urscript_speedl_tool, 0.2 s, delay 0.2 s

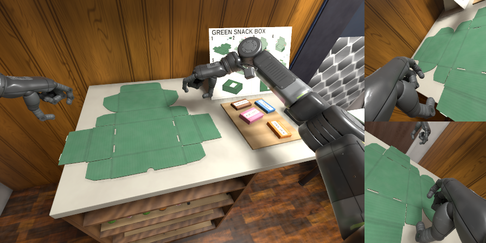R 61 336 495, -31 95 0, -95 -31 1, 36, tips 14 12 113, 15 82 113, 6 44 74, -10 40 66, -22 39 60. L -347 321 368, 13 98 13, -45 18 -88, 29, tips 16 -16 115, 16 -77 114, 6 -44 73, -10 -40 65, -21 -39 59. Base. Head -14 34. Camera 445, 3 69 72, 100 -4 0

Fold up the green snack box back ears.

speedl(in_tool([-0.057, 0.030, 0.106, 0.00, 0.00, 0.09]), a=5) # right
rq_move(158) # right
set_thumb([0.000, 0.000, 0.000]) # right
set_index([0.000, 0.000, 0.000]) # right
set_middle([0.000, 0.000, 0.000]) # right
set_ring([0.000, 0.000, 0.000]) # right
set_little([0.000, 0.000, 0.000]) # right
speedl(in_tool([-0.025, -0.102, 0.092, 0.13, 0.12, 0.63]), a=5) # left
rq_move(160) # left
set_thumb([-0.001, 0.033, -0.014]) # left
set_index([-0.004, -0.035, 0.007]) # left
set_middle([0.000, 0.000, 0.010]) # left
set_ring([0.000, 0.000, 0.011]) # left
set_little([0.002, -0.002, 0.012]) # left
set_base([0.000, 0.000, 0.00])
set_head([0.00, 0.00])
